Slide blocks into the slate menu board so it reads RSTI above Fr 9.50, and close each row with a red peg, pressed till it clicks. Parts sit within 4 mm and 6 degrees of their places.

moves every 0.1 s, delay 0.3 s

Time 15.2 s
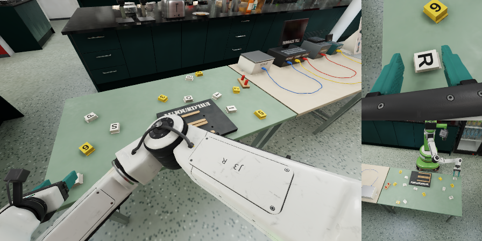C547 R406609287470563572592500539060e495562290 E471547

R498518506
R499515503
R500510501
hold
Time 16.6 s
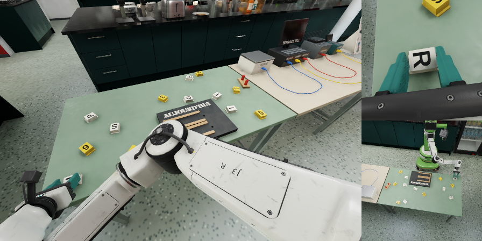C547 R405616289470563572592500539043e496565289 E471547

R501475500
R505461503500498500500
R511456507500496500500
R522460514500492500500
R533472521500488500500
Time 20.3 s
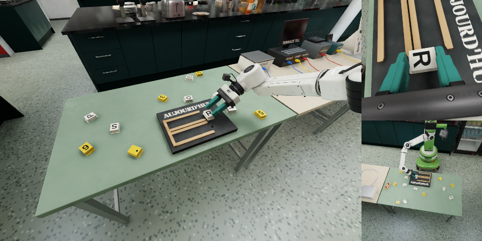C547 R534607362427563472464500593043e604538307 E471547

R500503505500499500500
R500507511e487514506
R499509514500499500500e484521506
R498507512e485517506
R494505505e490508505
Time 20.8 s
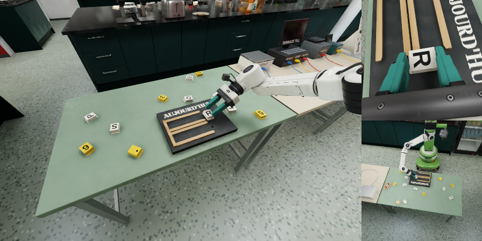C547 R534609365428563471463500593043e601541308 E471547

R488501498e497501502
R481501492
R476501490
R476501489500499499500
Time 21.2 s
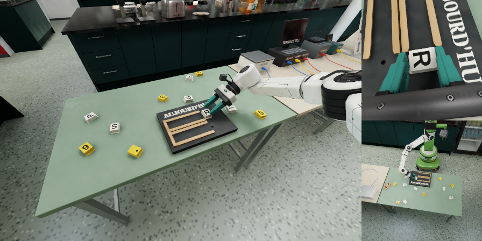C547 R530611367428562471462500593043e597545310 E471547

R478501491500499500510
R486501494500500500509
hold
hold
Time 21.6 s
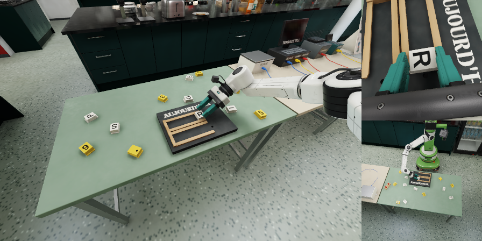C547 R522611363428563470462500592043e597544310 E471547

hold
hold
hold
hold
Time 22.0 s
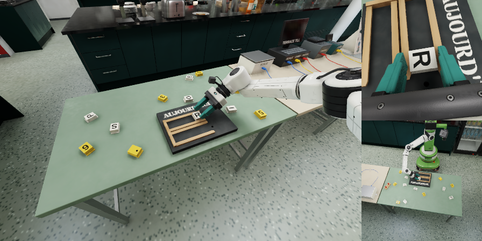C547 R520611363428563470462500592052e597544310 E471547

R500487500
R499475502500502500508
R497470508500509500500
R495473515500518500500e517479493
R492482524500528501500e520485490
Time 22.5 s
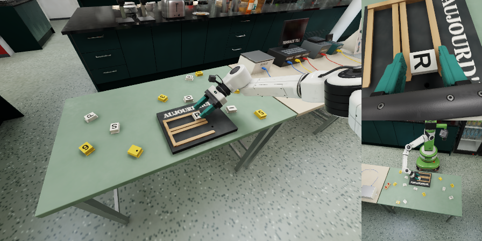C547 R520606363428563471463500593052e598541310 E471547

R491492530500535501500e519492490
R490498533500538501500e515495491
R491497534501539501500e508488496
R493499534501540501500
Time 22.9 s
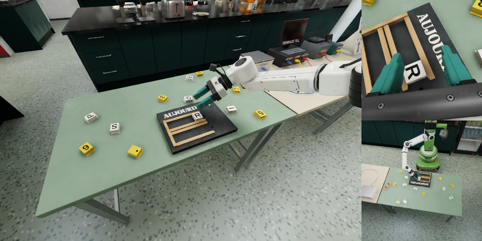C547 R516598374422563504506500600060e606535306 E471547

R494499534501540501500
R494501533501539501500
R494502532501539500500
R496502531501539500500e447463521
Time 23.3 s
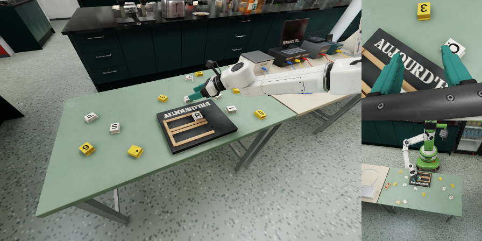C547 R513598389436561546559501581060e606529306 E471547

R497503529501538500500e446478519
R500515522501530500500e462504514
R500526513501520499500e479528510
R500529506501511499500e494538505
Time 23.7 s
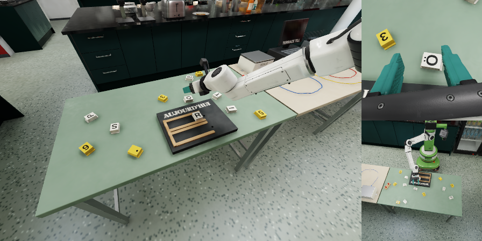C547 R511599400464561571590501544060e587516314 E471547

R499525502e500535502
R500515501500501499500e503521501
Re501509500
hold
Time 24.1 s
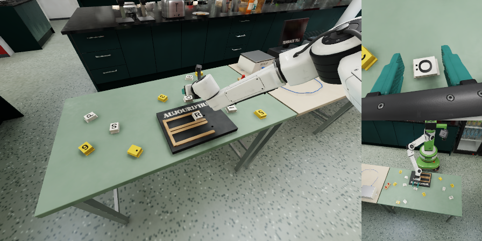C547 R511609404479560577597500526060e582528317 E471547

hold
hold
R499507502e500512500
R498514505e500524499
R499517505e502528497
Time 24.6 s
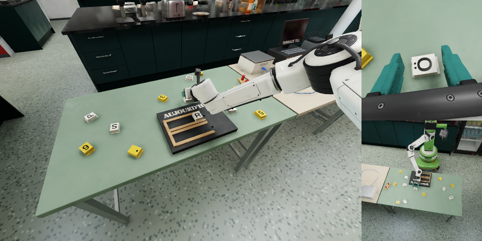C547 R511611404479561577597500526060e583531317 E471547

R500514502e502525497
R500509500e503517497
Re501507499
hold
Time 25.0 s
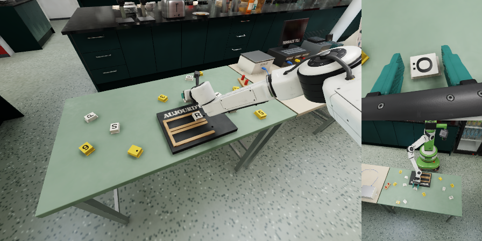C547 R511616405479561577597500526060e583541316 E471547

R500499500500500500474
hold
hold
hold
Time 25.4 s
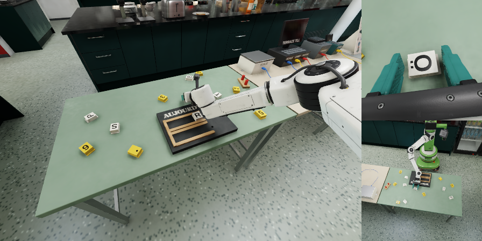C547 R511618405479561577597500526060e583543316 E471547

hold
hold
hold
hold
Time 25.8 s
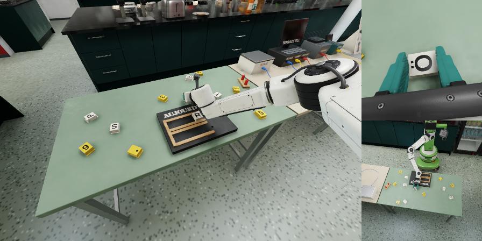C547 R511618405480561577597500526043e583543316 E471547

R500489500
R500476500
R501463499
R501458498500502500500
R506463494500509500500
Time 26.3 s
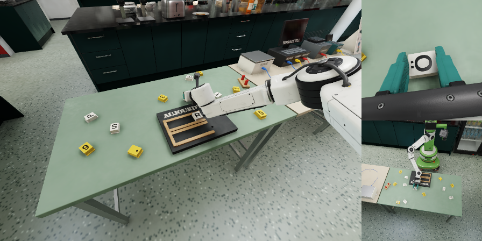C547 R511611405479561577597500526043e584539316 E471547

R510473488500516500500
R516485481500525500500
R519493475500531500500e485491504
R521497472500534500500
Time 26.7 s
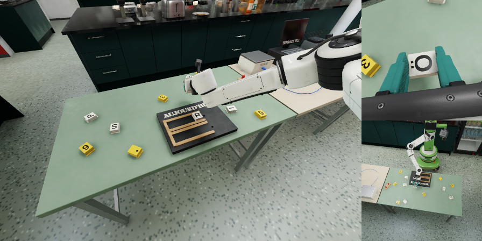C547 R513598403488560579599500514043e585526316 E471547

R521498471500535499500
R521500470500536499500
R521501469500536499500
R520501468500535500500
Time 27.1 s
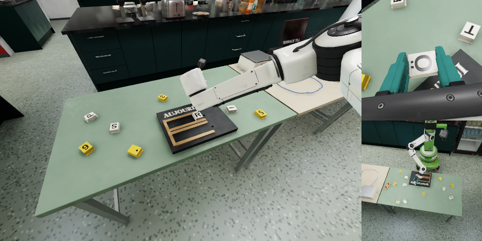C547 R522596392525561576595501468043e579524318 E471547

R520503468500535500500e480509504
R518505469499534500500
R516508471499531500500
R512516478500523499500e479493502
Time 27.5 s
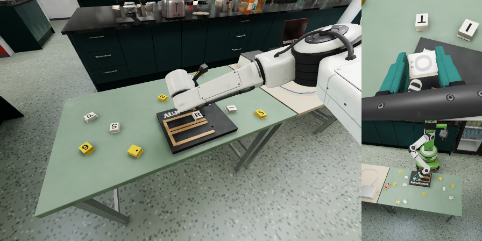C547 R531597379558561554568501426043e571529319 E471547

R506523487500514499500
R502523494
R502522497
R500511500
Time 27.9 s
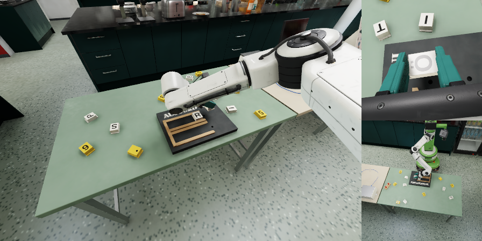C547 R536604369574560530538500408043e563529320 E471547

hold
R500500500
hold
hold
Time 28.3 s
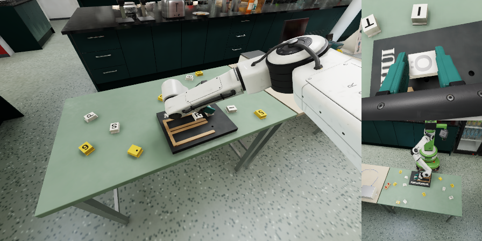C547 R536608369573561530538500408043e563533320 E471547

R500505499
R499510499
R496510498
R493506497
R489503495e491502500
R485500494e488499500
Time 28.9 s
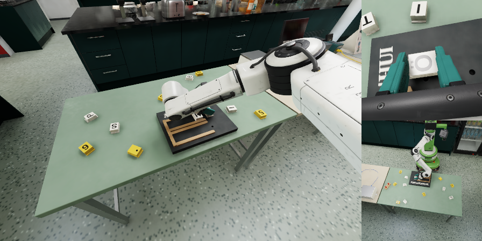C547 R535611369574561530538500408043e562536320 E471547

R481500492e485500500
R480500491
R480500492
R483500493500500500510e483499500
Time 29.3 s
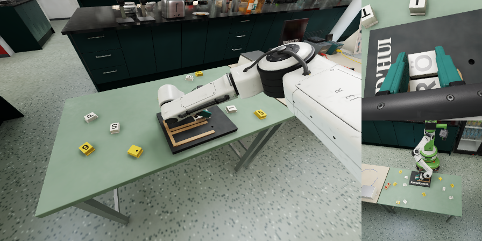C547 R529613366574561530538500408043e557537320 E471547

R490500495500500500509e488495500
hold
R500500500
hold
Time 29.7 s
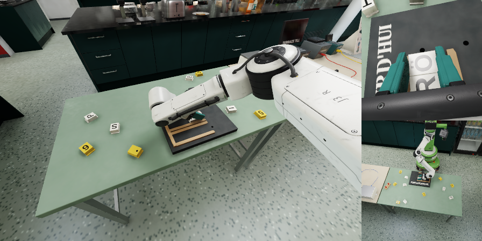C547 R522612363574560530538499408043e550536320 E471547

hold
hold
hold
R500488500
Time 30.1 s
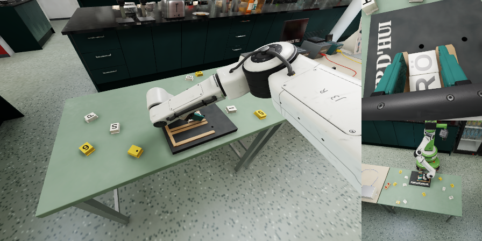C547 R522613363574561530538499408052e550536320 E471547

R499476500500499500500e501477501
R493468500500494500500e498463500
R485468501500487500508e500466499
R475477501500478500500e500474498
R467489501500471500500e499481498
